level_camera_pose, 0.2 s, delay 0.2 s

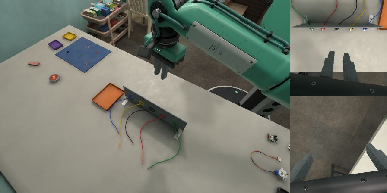R 201 364 716, 0 100 0, -3 0 -100, 110. L 46 353 335, -1 100 1, -70 -2 71, 18. Camera 589, -1 82 57, 100 1 0
R550591429500600500497500400110 L512588334499600501430498571018

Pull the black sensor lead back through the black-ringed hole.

done
